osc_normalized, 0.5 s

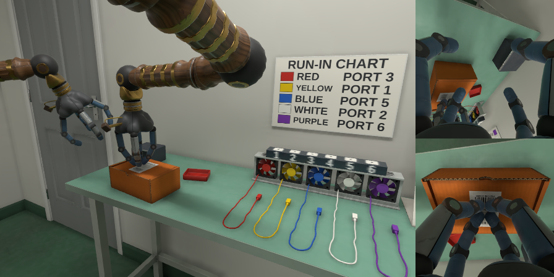R 589 123 116, 4 -1 -100, 79 62 2, 9, tips 0 -15 179, 14 0 179, 0 14 179, -14 0 179. L 609 373 189, 46 -14 -88, 40 91 7, 120, tips 0 70 179, 69 0 179, 0 -69 179, -69 0 179. Base. Camera -36 -491 416, 85 46 -25, 47 -88 0

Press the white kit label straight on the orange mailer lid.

[-0.023, -0.002, -0.127, 0.000, 0.000, 0.000, 0.91, 0.000, 0.000, 0.000, 0.000, 0.000, 0.000, 0.000, 0.000, 0.000, 0.000, 0.000, 0.000, -0.002, 0.000, 0.001, 0.000, 0.000, 0.000, -0.23, 0.000, 0.000, 0.000, 0.000, 0.000, 0.000, 0.000, 0.000, 0.000, 0.000, 0.000, 0.000, 0.000, 0.000, 0.000]
